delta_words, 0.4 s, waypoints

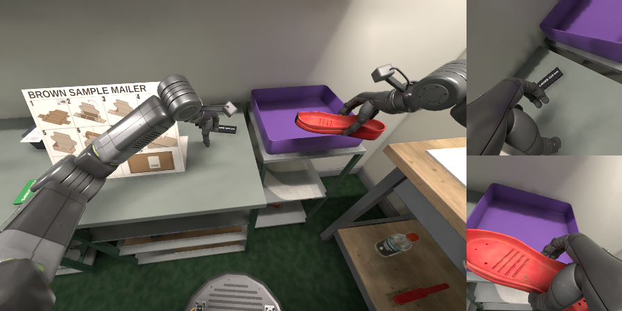R 337 340 425, -30 95 6, 21 0 98, 56, tips 15 12 124, 23 83 126, 6 81 125, -10 43 56, -22 41 51. L -76 390 429, 0 100 1, -20 1 -98, 57, tips 15 -11 125, 24 -83 126, 7 -83 125, -10 -40 66, -21 -39 60. Base. Head 3 45. Camera 1358, 0 75 66, 100 0 0

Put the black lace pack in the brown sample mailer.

R left 62 near 67 ccw 5 close 15t501524496i500493500m500483496r500500500l501500501 L right 20 down 34 away 89 ccw 2 close 1t500500500i500500500m500500500r500500500l500500500 B500500500 E501500
